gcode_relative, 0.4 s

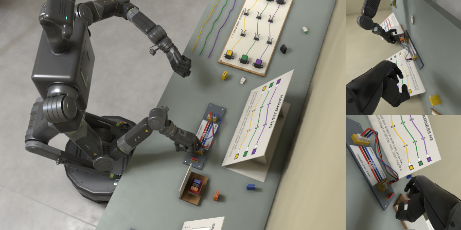R 500 -252 87, 13 -40 -91, 99 -1 15, 20, tips 17 22 106, 17 71 107, 6 44 74, -10 40 66, -22 39 59. L 503 137 137, 87 -4 -49, 3 100 -4, 8, tips 17 -30 107, 18 -64 108, 6 -43 74, -10 -40 66, -22 -39 60. Base. Camera 525 -959 1724, -5 47 -88, 100 5 -4

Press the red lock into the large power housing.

T1 G91 G1 X17.6 Y-6.1 Z-14.0 A7.3 B5.5 C-13.1 S20.2
T2 G91 G1 X-12.3 Y28.8 Z8.8 A1.4 B0.6 C0.6 S8.5
